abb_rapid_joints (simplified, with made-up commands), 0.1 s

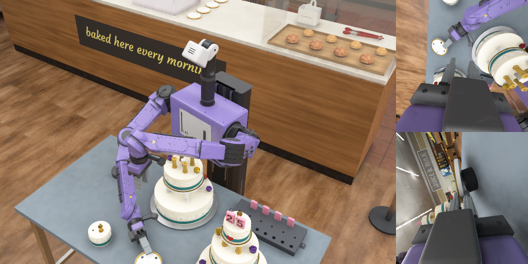R joints 74 1 61 55 65 -31 -46, 587 187 766, 30 94 -18, -16 -14 -98, 12. L joints 125 26 72 83 -21 -114 20, 521 98 1056, 0 0 -100, -94 -33 0, 32. Torso joints 664. Base. Camera 1190 1043 2202, -57 -55 -62, -70 72 1
T_ROB_R: MoveAbsJ [73.8,1.2,61.1,54.6,65.2,-30.9,-45.9], v10, fine, tool0;
T_ROB_R: g_MoveTo 11.7;
T_ROB_L: MoveAbsJ [125.3,26.0,72.3,82.6,-21.1,-114.1,19.5], v10, fine, tool0;
T_ROB_L: g_MoveTo 31.6;
Set_torso [663.7];
Set_base [0.0,0.0,0.0];

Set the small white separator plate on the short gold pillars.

T_ROB_R: MoveAbsJ [74.1,1.7,61.4,55.4,65.3,-30.5,-46.5], v40, fine, tool0;
Set_base [0.1,0.0,0.0];
